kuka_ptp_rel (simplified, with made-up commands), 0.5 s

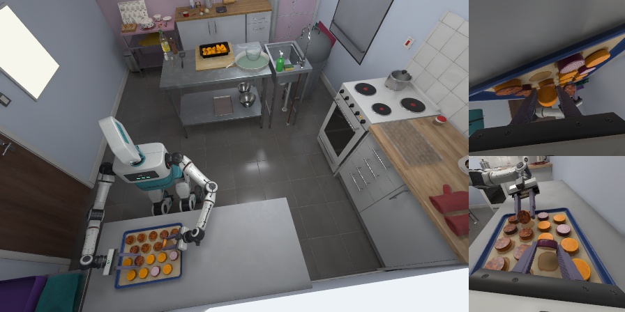R joints 67 17 -37 50 96 -84 -54, 628 -43 849, 4 84 -54, 97 -17 -19, 51. L joints 67 44 -60 70 130 -74 92, 558 121 848, 0 -89 -45, 97 -10 21, 51. Torso joints 199. Base. Camera 832 592 2138, -55 3 -83, 14 99 -5

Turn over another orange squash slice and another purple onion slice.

R: PTP_REL {A1 -1.02, A2 0.54, A3 -2.12, A4 -0.84, A5 1.30, A6 1.66, A7 -11.31}
R: GRIP(48.0)
L: PTP_REL {A1 -1.47, A2 -0.22, A3 -1.13, A4 -1.40, A5 0.89, A6 0.83, A7 6.57}
L: GRIP(48.1)
